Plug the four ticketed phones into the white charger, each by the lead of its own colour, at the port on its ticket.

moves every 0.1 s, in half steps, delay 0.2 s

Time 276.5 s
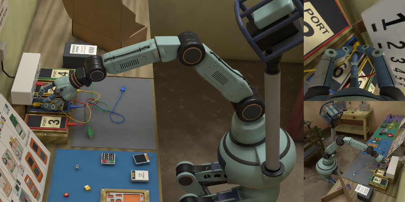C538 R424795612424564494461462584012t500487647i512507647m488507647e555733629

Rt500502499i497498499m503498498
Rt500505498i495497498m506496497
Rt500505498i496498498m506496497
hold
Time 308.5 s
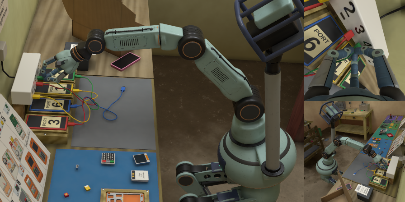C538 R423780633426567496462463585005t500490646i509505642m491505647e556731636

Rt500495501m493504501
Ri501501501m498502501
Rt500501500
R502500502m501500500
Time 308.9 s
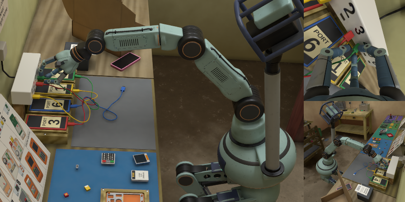C538 R423780633426567496462463585024t500480647i516509646m482510647e556731636

R506494501
R514488503500502498500
R531478509498504494500
R550472516491508489500t500494500i505503500m495503500
R568472522482518481500t500487500i512507500m489506500
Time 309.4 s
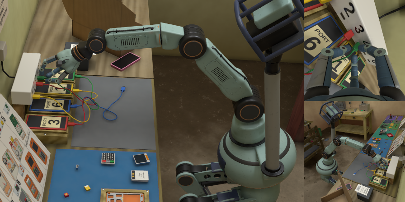C538 R425779633426567496462463585024t500480647i517510647m483510647e558730636

R577478528476528472500t500488500i511506500
R577488532471534468500
R573498532469540466500
R573506532471544464500
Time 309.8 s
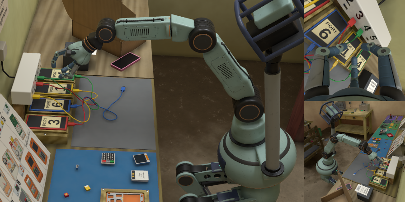C538 R439773638435576497470479593044t500469647i526515647m474515647e566722638

R571510530473546464500
R567514531475548466500
R567518531477548468500
R567522531479550468500
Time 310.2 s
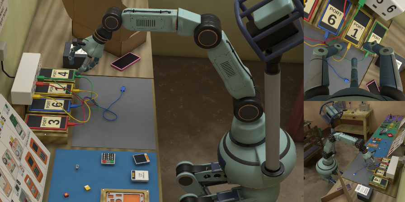C538 R455774645454589496500504600050t500467647i529516647m472516647e570719640

R565524529483552467500
R565528529485552467500
R565530529488554471500
R565534529492556473500
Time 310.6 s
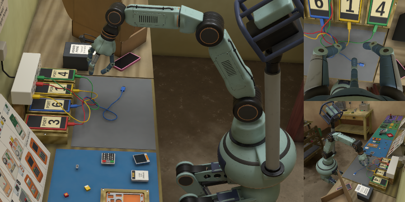C538 R471779651475597495540515591050t500467647i529516647m472516647e572718641

R564540527492556473500
R560550527494554478500
R556558525497550484500
R548558518497540490500
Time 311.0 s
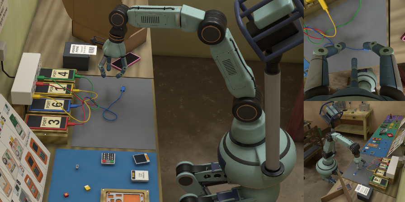C538 R485786657493600494575510565050t500467647i529516647m472516647e575717643

R533552513499528494500
R519538508500514496500
R508522503500504500500
R502510500
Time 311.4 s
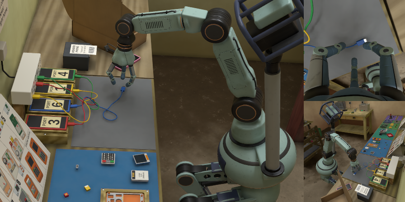C538 R496799661499600493592504538050t500467647i529516647m472516647e578715643

hold
hold
R500500500
R500502500
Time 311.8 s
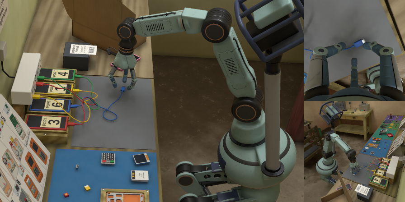C538 R497802662499600493593504537050t500467647i529516647m472516647e578715643

R500506498
R500512498500502498500
R500516498
R500516498
R500512498
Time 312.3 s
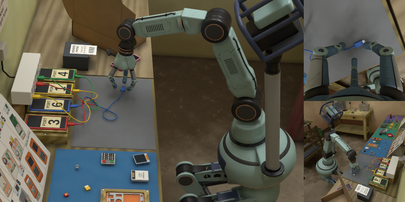C538 R497803662499600493593503536050t500467647i529516647m472516647e578715643

R500510500
R500506502
R500504504
R500504504
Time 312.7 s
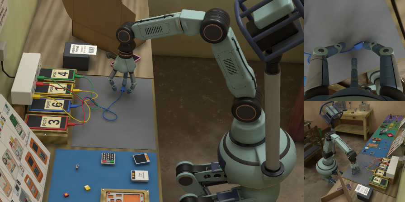C538 R497806661499600493593503536050t500467647i529516647m472516647e577715644

R500504502
R500504502
R500504500t500505500i496498500m505497500
R500504500
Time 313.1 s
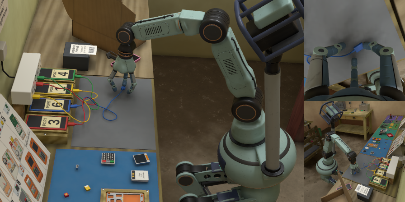C538 R497807662499600493593503536049t500467647i528516646m472516647e576716644

Rt500505500m505497500
R500504498500500500500t500505500i496498500m505497500
Rt500505500m505497500
R500504498500500500500t500505500i496498500m505497500
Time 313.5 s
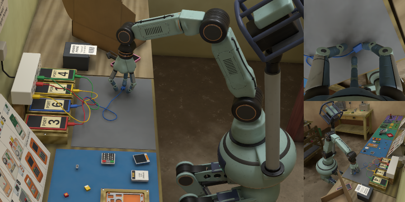C538 R497807662499600494593503536040t500473647i526515646m477513647e576716644

Rt500505500i501500500m505497500
R500506498502500500500t500505500i501501500m505497500
Rt500505500m505497499
R500504498502500500500t500505500m505497500
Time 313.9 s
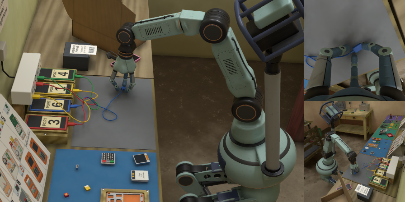C538 R497807662499600495593503536031t500479647i526515646m483510647e577715644

R500504498t500505500i501501501m505497500
R500504498502500500500t500505500m505498500
R500504498t500505500m505497500
Rt500501499m501499499
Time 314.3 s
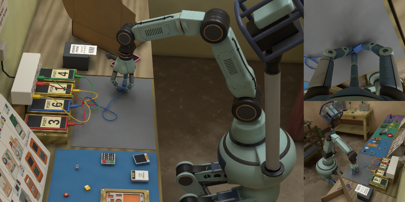C538 R497807662499600497593502536023t500486647i526515646m488507647e577715643

R500504498502500498500t500503498i495497499m505497497
Rt500506496i491494497m509495494
Rt500508496i488493496m511494493
R500504500i490494497
